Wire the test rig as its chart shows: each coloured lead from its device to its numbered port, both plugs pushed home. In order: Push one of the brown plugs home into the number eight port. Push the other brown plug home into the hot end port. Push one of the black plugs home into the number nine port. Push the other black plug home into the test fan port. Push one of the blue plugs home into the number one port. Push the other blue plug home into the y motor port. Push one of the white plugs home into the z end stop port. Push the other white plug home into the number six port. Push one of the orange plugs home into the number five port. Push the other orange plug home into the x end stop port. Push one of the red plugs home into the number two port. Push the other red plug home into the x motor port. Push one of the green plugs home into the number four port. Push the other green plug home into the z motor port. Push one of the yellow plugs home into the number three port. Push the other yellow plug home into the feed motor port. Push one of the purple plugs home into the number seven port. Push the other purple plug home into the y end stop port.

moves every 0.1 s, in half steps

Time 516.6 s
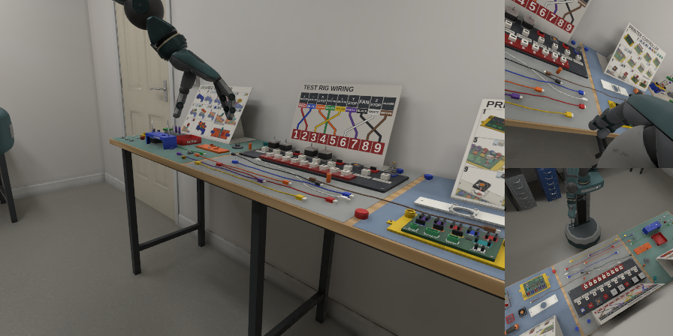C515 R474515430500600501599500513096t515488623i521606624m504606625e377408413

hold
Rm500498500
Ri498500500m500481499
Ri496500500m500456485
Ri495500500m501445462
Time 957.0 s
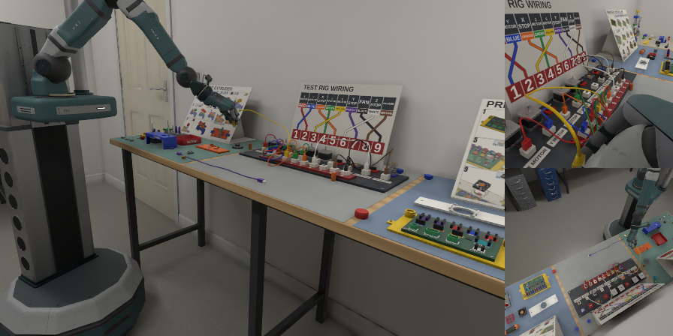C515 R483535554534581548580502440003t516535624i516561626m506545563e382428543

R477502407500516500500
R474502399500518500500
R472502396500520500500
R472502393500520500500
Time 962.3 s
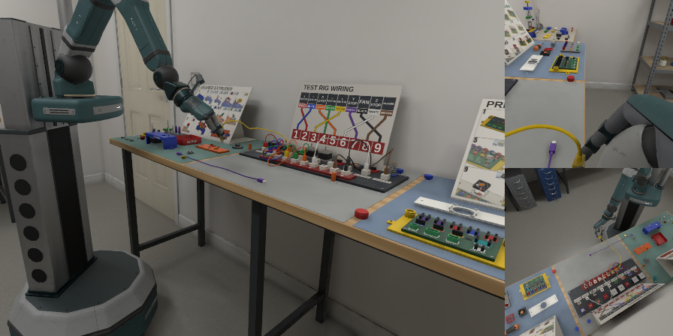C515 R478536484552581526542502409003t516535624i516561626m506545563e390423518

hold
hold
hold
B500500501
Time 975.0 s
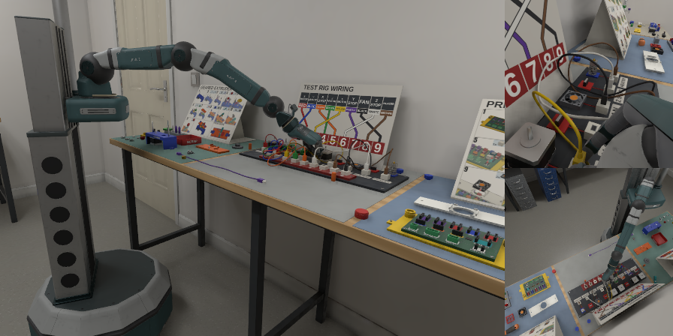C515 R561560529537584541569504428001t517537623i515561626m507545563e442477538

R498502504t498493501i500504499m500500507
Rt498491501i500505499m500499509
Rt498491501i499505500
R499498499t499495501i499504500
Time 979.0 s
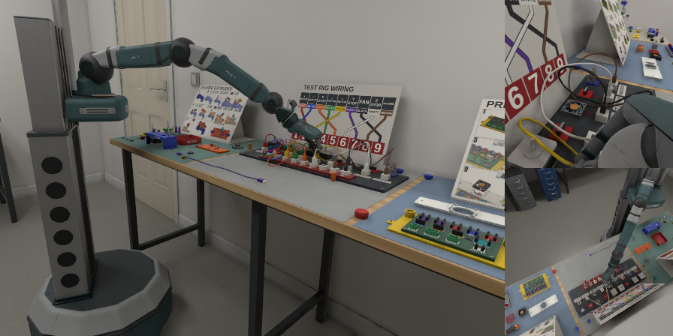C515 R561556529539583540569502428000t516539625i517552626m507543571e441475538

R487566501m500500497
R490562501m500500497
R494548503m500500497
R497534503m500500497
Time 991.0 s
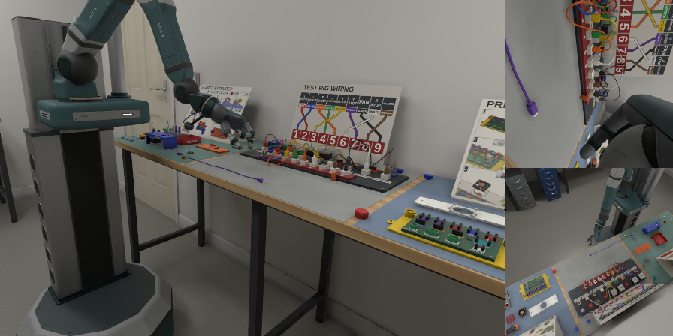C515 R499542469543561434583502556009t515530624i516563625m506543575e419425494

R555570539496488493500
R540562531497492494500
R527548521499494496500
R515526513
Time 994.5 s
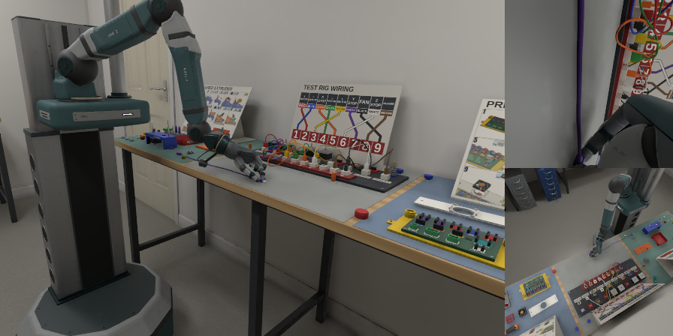C515 R508567477551557436579499562000t515538624i515560626m506544573e438449495

R497500500m500500497
R497480500t501513496m500500497
R499454499m500500497
R499426499t501509497i502488496m500500497
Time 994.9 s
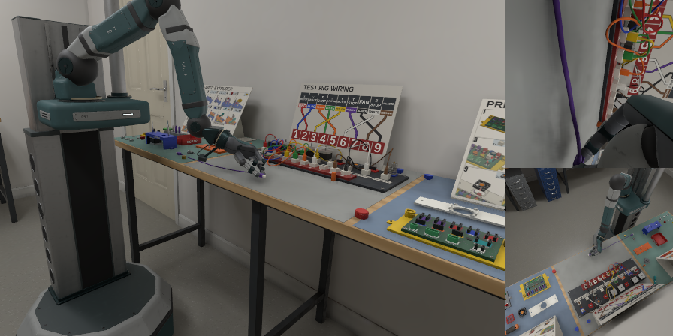C515 R508561477551557436579500562000t515537624i516559626m506544569e436445495

R499412499t500506498i501492497m500500497
R500410500m500500497
R500416500t501507498m500500497
R499434499i501493498
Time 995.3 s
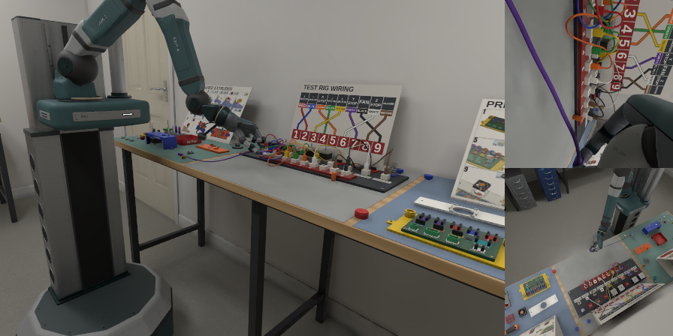C515 R508544477551557436579500562000t515536624i516559626m506544565e426431497

R500450497
R501472499
hold
hold
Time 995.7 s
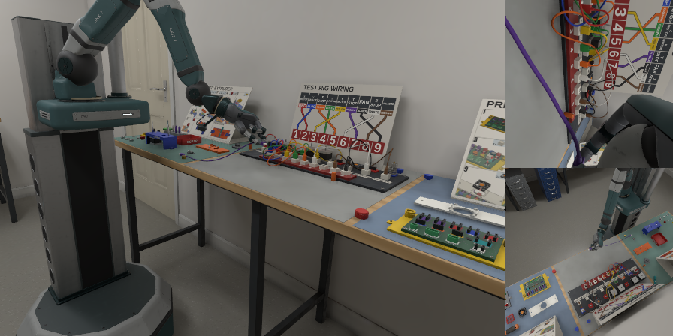C515 R508539477551557436579500562000t515536624i516559626m506544565e421426497

hold
hold
hold
R508500500508504500500
R518498505518508499500
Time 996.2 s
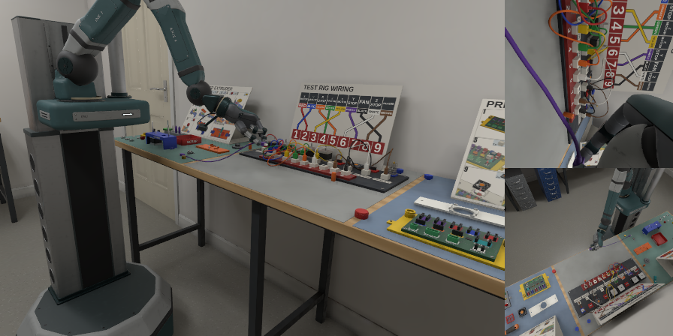C515 R509539477549560437580498560000t515536624i516559626m506544565e421427497

R527496508526512498500
R532494508531514498500
R534494507533516500500
R535494508534518499500
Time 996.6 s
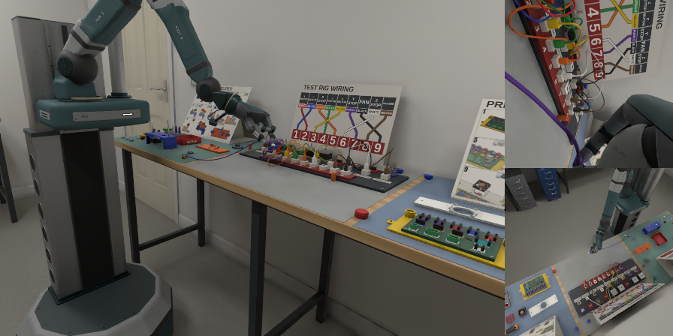C515 R514539479544571445585487551000t515536624i516559626m506544565e422427498

R534494510534518499500
R535494511534518499500
R535494508534518499500
R535494508533518497500
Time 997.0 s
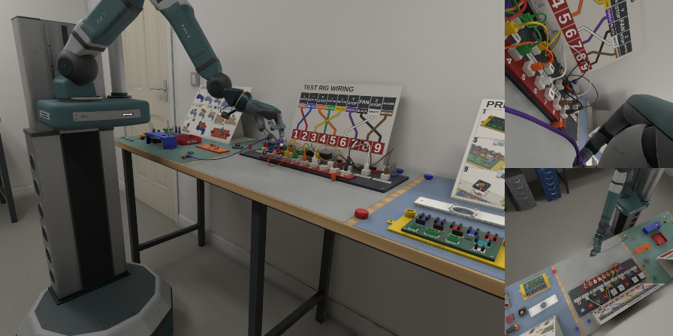C515 R522538482537584460591475533000t515536624i516559626m506544565e424429498

R535494508533518497500
R535496508534520499500
R535496508534520499500
R534496507533520500500
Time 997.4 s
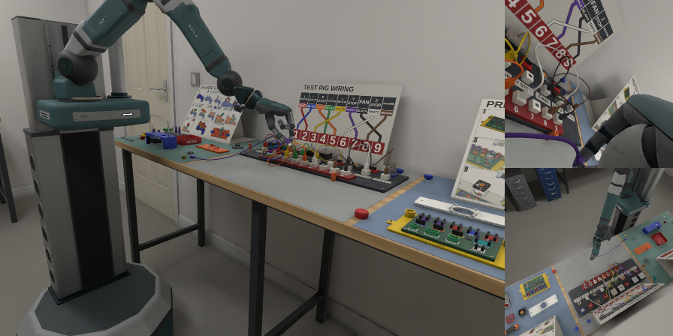C515 R529538484533591476594469513000t515536624i516559626m506544565e426431498

R532496508531520498500
R534496507531520498500
R534496507533520500500
R534496507533522500500
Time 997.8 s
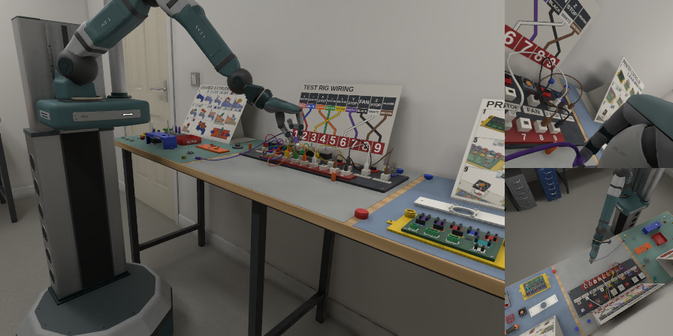C515 R536537486530595492595469492000t515536624i516559626m506544565e429434498

R532496508531522498500
R532498508531522498500
R534498507531522498500
R534498507531522498500
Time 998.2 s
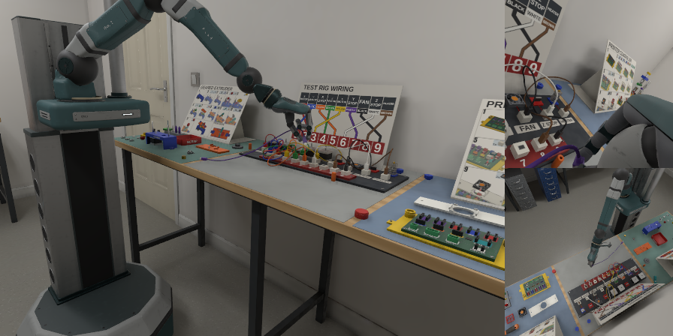C515 R543537489531595509592473470000t515536624i516559626m506544565e432438498

R534498507531522498500
R532500508531522501500
R532504508531522501500
R532508508530522500500
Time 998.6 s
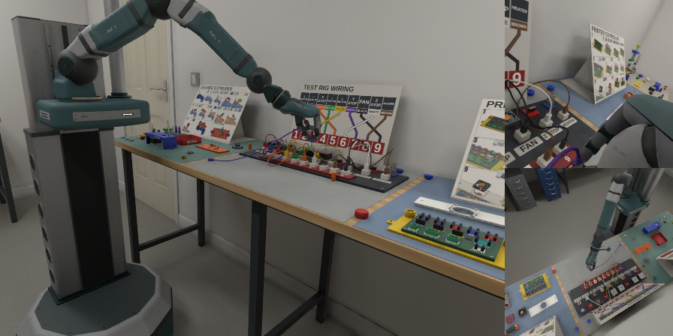C515 R550537491533591525586483451000t515536624i516559626m506544565e435443498

R532518508531524498500t501508498i501492498
R531528507530524500500m500501499
R531540507528522501500
R528546507524520500500t501507498
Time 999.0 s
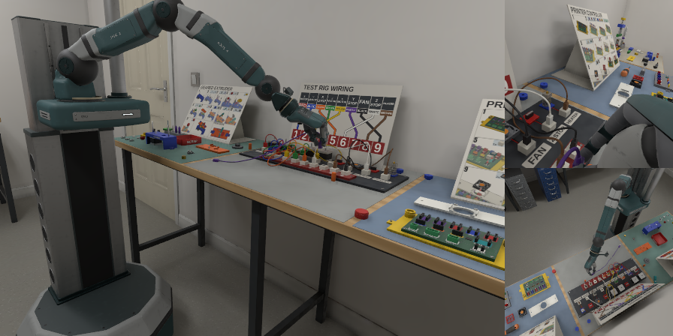C515 R556543494537585538577495436000t515537624i516559626m506545564e440451498

R522548504521516499500
R515540502516512499500
R508524500510508499500
hold
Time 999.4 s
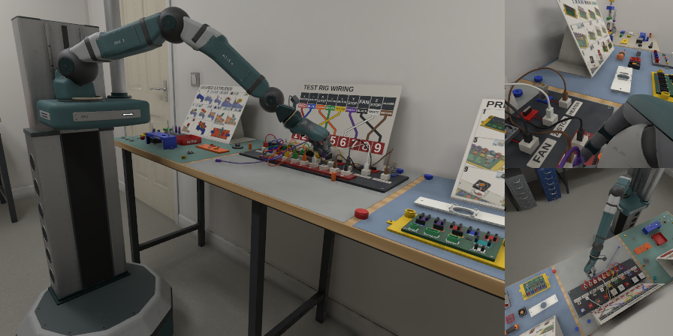C515 R560550495540581543571502430001t515537624i516559626m506545564e443459498

hold
hold
hold
R505506517506502497500
R510514532512506495500
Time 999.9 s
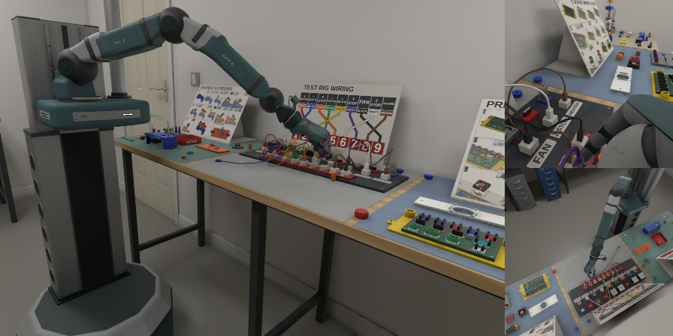C515 R560550495541580544571502429001t515537624i516559626m506545564e444459498

R512526530512506495500
R508532520509504498500
R502524509504502499500
R500510503
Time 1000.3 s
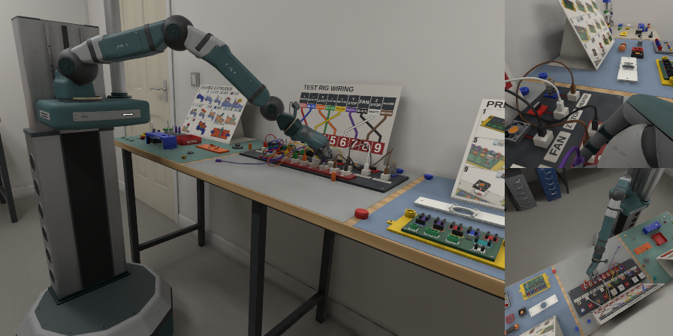C515 R562555500544576547569505427001t515537624i516559626m506545564e445464500

R500500500
hold
hold
R500502500
R500506500501502499500
